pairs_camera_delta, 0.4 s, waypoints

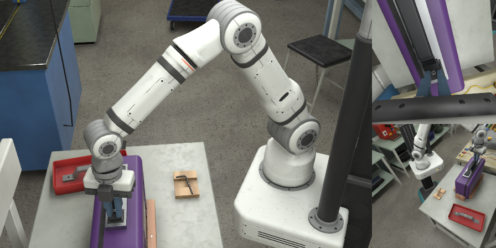R -176 214 1108, 2 81 59, 99 7 -12, 13. Base. Camera 1793, -2 -81 -59

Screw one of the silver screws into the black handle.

position x=+6 y=-2 z=+1 rotation rx=-1.0 ry=-45.0 rz=-32.3 | base forward=+0 left=+0 turn_left=+0.0
